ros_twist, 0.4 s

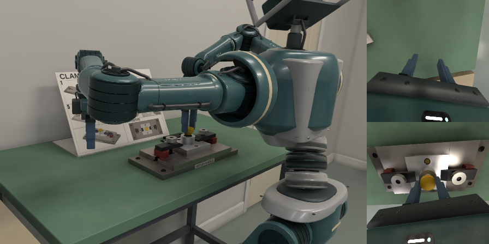R 342 52 113, 0 0 -100, 17 -99 0, 36. L 360 420 131, 0 0 -100, -88 48 0, 50. Base. Camera -401 874 431, 66 -71 -26, -72 -69 7

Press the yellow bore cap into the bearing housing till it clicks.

right_twist: {linear: {x: 0.000, y: -0.001, z: -0.015}, angular: {x: 0.00, y: 0.00, z: 0.00}}
right_gripper: {position: 0.026}
left_twist: {linear: {x: 0.000, y: 0.000, z: 0.000}, angular: {x: 0.00, y: 0.00, z: 0.00}}
left_gripper: {position: 0.050}
cmd_vel: {linear: {x: 0.000, y: 0.000}, angular: {z: 0.000}}
